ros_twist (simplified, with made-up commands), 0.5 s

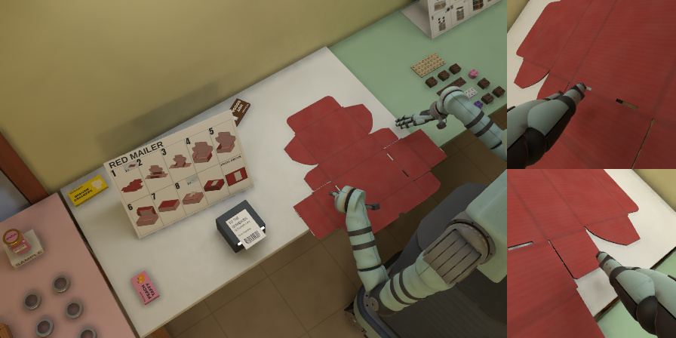R 411 -239 814, -29 13 -95, 94 21 -26, 24, tips 47 87 62, 22 119 84, 4 130 84. L 366 190 826, -27 12 -96, -85 43 29, 25, tips 46 -87 62, 22 -120 81, 3 -129 86. Base. Camera 6 855 2404, 38 -31 -87, -66 -76 -1

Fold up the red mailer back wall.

right_twist: {linear: {x: 0.074, y: -0.022, z: -0.047}, angular: {x: 0.60, y: -0.26, z: 0.32}}
right_gripper: {position: 0.024}
right_thumb: {thumb_x: 0.000, thumb_y: 0.000, thumb_z: 0.000}
right_index: {index_x: 0.000, index_y: 0.000, index_z: 0.000}
right_middle: {middle_x: 0.000, middle_y: -0.002, middle_z: 0.002}
left_twist: {linear: {x: -0.193, y: -0.119, z: -0.025}, angular: {x: -0.13, y: -0.20, z: -0.49}}
left_gripper: {position: 0.024}
left_thumb: {thumb_x: 0.000, thumb_y: 0.000, thumb_z: 0.000}
left_index: {index_x: 0.000, index_y: 0.000, index_z: 0.000}
left_middle: {middle_x: 0.000, middle_y: 0.000, middle_z: 0.000}
cmd_vel: {linear: {x: 0.000, y: 0.000}, angular: {z: 0.000}}
